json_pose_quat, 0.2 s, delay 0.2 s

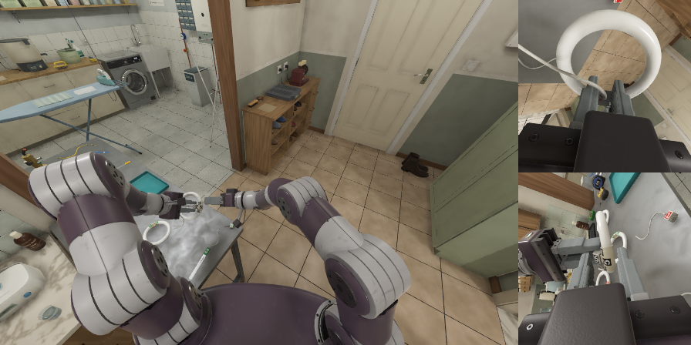R 436 230 188, 12 95 -29, 53 -31 -79, 33. L 418 308 169, 50 -38 -78, 83 -4 55, 19. Base. Camera 23 7 783, 70 4 -71, 6 -100 0
{"right": {"position": [0.436, 0.230, 0.188], "rotation": [0.558, -0.780, -0.187, -0.213], "gripper": 0.033}, "left": {"position": [0.418, 0.308, 0.169], "rotation": [0.326, 0.716, 0.613, 0.071], "gripper": 0.019}, "base": [0.000, 0.000, 0.000]}

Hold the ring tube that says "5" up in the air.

{"right": {"position": [0.439, 0.243, 0.183]}, "left": {"gripper": 0.000}}
